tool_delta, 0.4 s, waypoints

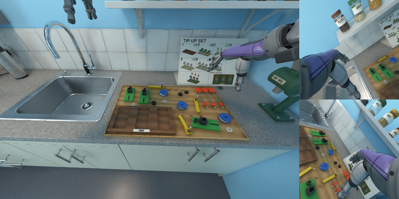R 260 188 309, 14 97 18, -42 -11 90, 96, tips 15 -12 123, 21 106 124, 4 106 125, -13 107 122. L -198 27 386, 0 100 0, -4 0 -100, 96, tips 15 12 123, 23 -106 124, 6 -106 125, -10 -40 66. Base. Head 2 44. Camera 423, 0 69 72, 100 0 0

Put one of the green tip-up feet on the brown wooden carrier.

R511473523514523517500t500500500i500500500r500500500 L500500500t500500500i500500500m500500500r500500500 B500500500
